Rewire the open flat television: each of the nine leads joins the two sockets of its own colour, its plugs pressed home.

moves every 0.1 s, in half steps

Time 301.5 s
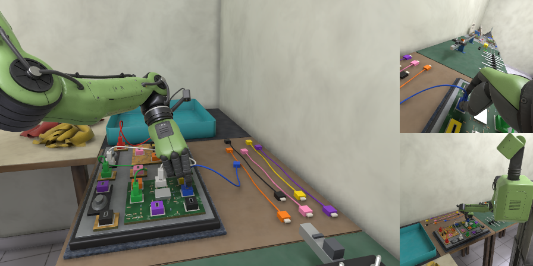C518 R491572383524597503523498403005t517533624i517561625m507545563r490543556e435516345

hold
R498506498
R500502500t501527489i503475489
R502502500500500500500t500509497i501491497
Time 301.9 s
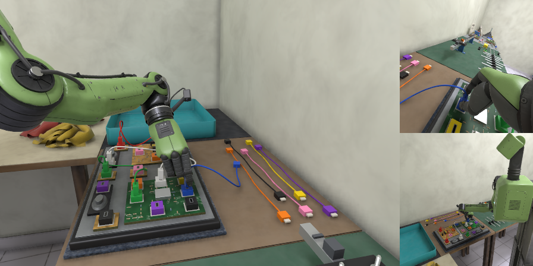C518 R491572383524597503522497403006t517533624i519561625m507545563r490543556e435516345

Rt500499500i499501500
Rt500498500i498502500
Rt500497500i500502500
Rt500496500i500503500
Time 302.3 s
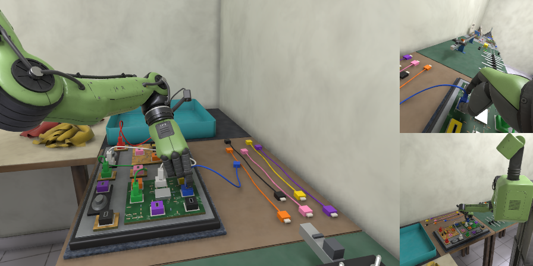C518 R491572383524597503522498403010t517530624i517564625m507545563r490543556e435516345

Rt499495500i499504500m500499505r500498504
Rt499497500i499503500m500500506r500497506
R498498500t499499500i499501500m500500506r500497507
R498490498503498494500t499500500i499500500m500500506r500499506
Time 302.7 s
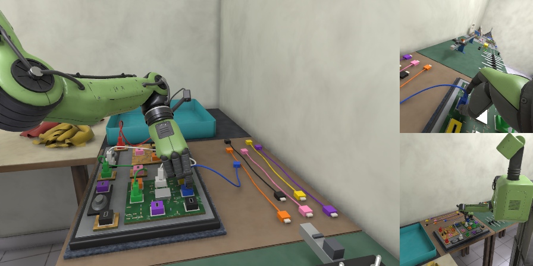C518 R491572383524597503522498403015t516526624i516567625m507545569r490540562e435516345

R500480498504496490500t499504500i499496500m500499506r500500504
R500478498503498492500
R498482500501500496500t499508500i500492500
R498488502t500504500r500500501
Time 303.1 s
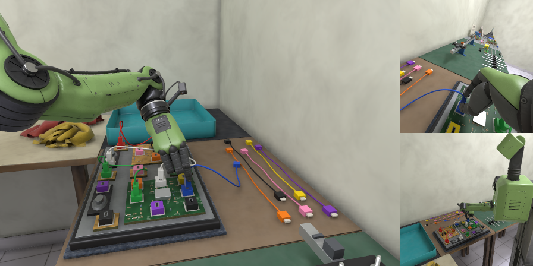C518 R491568383529596506524498403006t515532624i515562626m507544574r490540566e435515341

Rt500503500i501494500
Rt500503500
R502502500t500503500
R500506498t500504500i500499500
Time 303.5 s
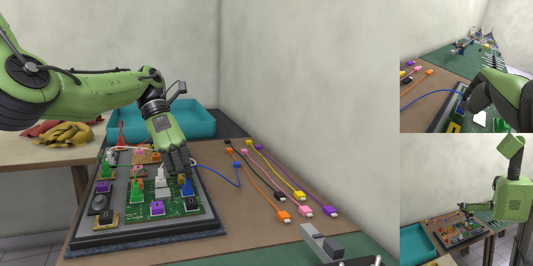C518 R491567383529596505524498403001t515535624i516557626m507544574r490540566e435515341

R498508500t500505499i501492498m500500499r500500499
R496510499500500502500t501512496i502485495m500500497r500500497
R496514497t501515494i503482493
R497520495t501512496i503486495m500500497r500500497
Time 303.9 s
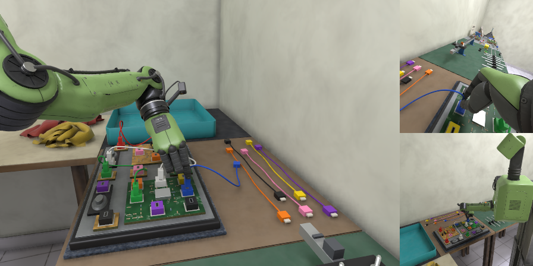C518 R491568382529596506524498403000t516536624i516554625m507544572r490540564e435515341

R497524495t501510497i502489496m500500497r500500497
R498524498499500504500t500508498i501491497m500500497r500500497
R500520502499500504500t499507498i500493498m500500497r500500497
R500518502499500504500t499504499i500494498m500500497r500501497
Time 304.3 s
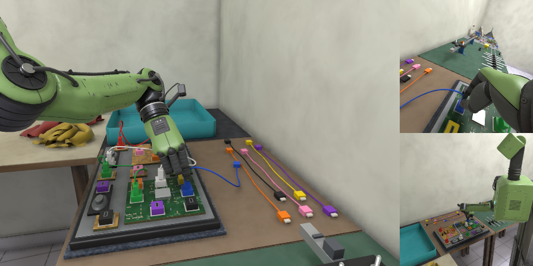C518 R490569382528596505524499403000t516537624i517555626m507544568r490540560e435515342

R500520498t499503499i500495498m500500497
Rt499502500i500496499m500500499r500501500
R500520498t499501500m500500501r500501502
Ri500497499m500500503r500500503
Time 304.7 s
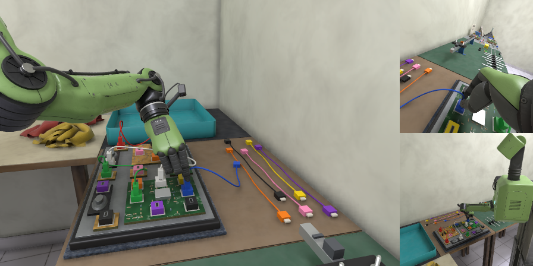C518 R490569382528596505524498403000t516537624i517555626m507544567r490541560e435515342

Ri500497499m500500503
Rt499500500m500500503r500499502
R500514498500500502500t499497500i499501500m500500503r500500502
R500508498t499492500i499508500m500500504r500499503
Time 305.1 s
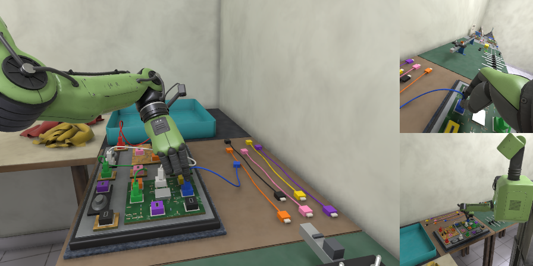C518 R490569382528596505524498403000t516537624i517555625m507544571r490541563e435515342

R500502500500500500500t499488501i498513500m499500504r500500504
R498496500t499488501i498514500
R494478499501496496500i499511500m500500501
R488458498499488494500i500504500
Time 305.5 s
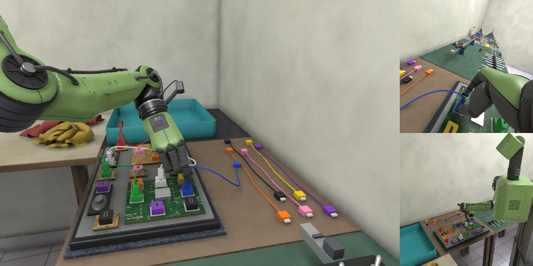C518 R490567383529596506525498403015t515526624i515568625m506544574r490541566e435515340

R483438495500480490500i500501500
R481424493500474486500i500499500
R483418493499468484500
R487422496497466485500t500501500
